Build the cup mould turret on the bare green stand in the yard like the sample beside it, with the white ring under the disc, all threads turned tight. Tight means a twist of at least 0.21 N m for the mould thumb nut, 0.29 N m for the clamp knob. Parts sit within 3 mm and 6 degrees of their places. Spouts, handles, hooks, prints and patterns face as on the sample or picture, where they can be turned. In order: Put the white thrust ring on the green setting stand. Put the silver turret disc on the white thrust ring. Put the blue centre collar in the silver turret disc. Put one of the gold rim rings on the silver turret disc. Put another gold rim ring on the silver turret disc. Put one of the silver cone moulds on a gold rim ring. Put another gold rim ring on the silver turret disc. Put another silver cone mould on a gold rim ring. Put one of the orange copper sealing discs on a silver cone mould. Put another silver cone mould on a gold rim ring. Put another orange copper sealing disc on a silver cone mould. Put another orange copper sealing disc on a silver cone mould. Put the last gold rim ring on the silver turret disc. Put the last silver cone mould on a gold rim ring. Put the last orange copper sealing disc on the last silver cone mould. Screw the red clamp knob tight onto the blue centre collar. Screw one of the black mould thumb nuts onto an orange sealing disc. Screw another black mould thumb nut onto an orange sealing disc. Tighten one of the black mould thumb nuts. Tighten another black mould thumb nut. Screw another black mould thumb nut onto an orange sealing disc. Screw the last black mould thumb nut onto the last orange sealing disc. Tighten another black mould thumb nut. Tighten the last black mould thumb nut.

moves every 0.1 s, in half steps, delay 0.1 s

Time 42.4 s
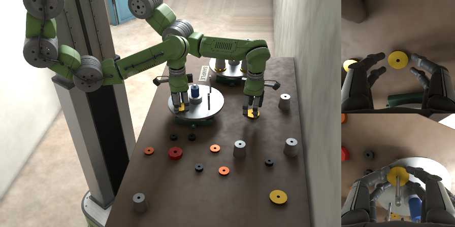C539 R489724532500600500486500599033t519475646i518524646m482524646r482476646e414669514 L558735535500600500462500407057t518536646i518464646m482464646r482536646e490669571

hold
R497500500500498500500t499508497i501489497m501488496r501513496 L498512501t500497500i500503500m500503500r500497500
Rt500503499i500496499m500496499r500504499 L497524500t500495500i500505500m500505500r500495500
R497500500500498500500t500499500i500501500m500501500r500499500 L497524500
R497498500t500499500i500501500m500501500r500499500 L499514498t500495500i500505500m500505500r500495500
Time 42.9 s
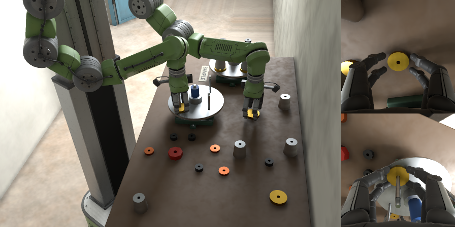C539 R489724532500600500485500599035t519475646i518525646m482525646r482475646e414669513 L558739535500600500462500407049t518532646i518467646m482467646r482533646e490670571

R497496500t500498500i500502500m500502500r500498500 Lt500495500i500505500m500504500r500495500
R497494500t500498500i500502500m500502500r500498500 Lt500495500m500504500r500495500
R498484501t500494500i500506500m500506500r500494500 Lt500495500i500505500m500504500r500495500
R498470501t500494500i500506500m500506500r500493500 Lt500495500i500504500m500504500r500495500
R498448501 Lt500495500i500504500m500504500r500495500
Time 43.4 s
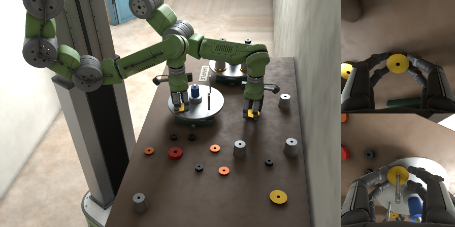C539 R489721532500600500485500599046t519469646i518531646m482531646r482470646e414669514 L559740535500600500462500407037t518525647i518473646m482472646r482527646e491670571

R497428500 Lt500501500i500504500m500499500
R496418495 Lt500501500i500501500m500499500r500495500
R495424488 Lt500497499i500503499m500504499r500497499
R489442470 Lt500491498i500510498m500511498r500490498
R482466449 L496500501t500487496i500516495m500517495r500485495
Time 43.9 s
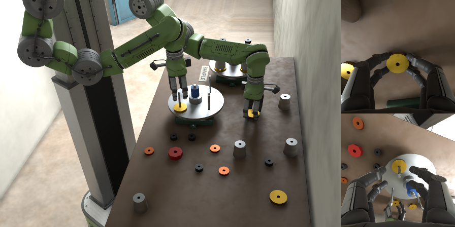C539 R488703529501600500485500599050t519467646i518533646m482533646r482467646e415662513 L559740535500600500462500407034t518524646i518474646m482473646r482525646e491670571

R471492424 L496488501t500488496i500517495m500517495r500483495
R465510403 L492472499
R461520386 L482444497
R456528377 L463422495
R453530374e463502495 L442402492e484494503
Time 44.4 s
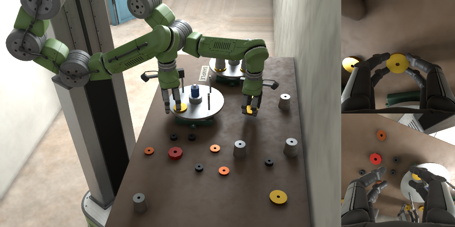C539 R480705504500600501485499599050t519467646i518533646m482533646r482467646e405662509 L555731535500600500462500407032t519523646i518475646m482474646r482523646e487669572

R454532375 L421396489
R457530375 L403400487500498500500
R457532375 L393408485
R456530374497502500500 L389414483
R456532374 L388422484
